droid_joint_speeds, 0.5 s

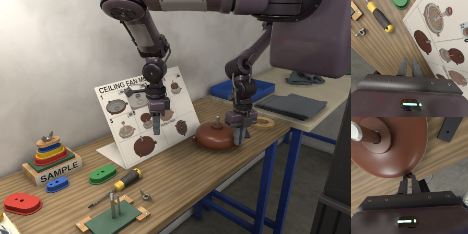R joints 66 23 -114 105 -62 -30 14, 287 -59 50, 0 0 -100, -41 -91 0, 10. L joints 91 41 -123 98 -58 -4 20, 453 208 132, 0 -1 -100, 81 -59 1, 13. Torso joints 924. Base. Camera -215 796 577, 64 -65 -41, -71 -70 1

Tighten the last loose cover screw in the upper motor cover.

[0.05, 0.03, 0.04, 0.10, -0.09, 0.01, 0.09, 0.89, 0.00, 0.00, 0.00, 0.00, 0.00, 0.00, 0.00, 0.88, 0.000, 0.000, 0.000, 0.000]
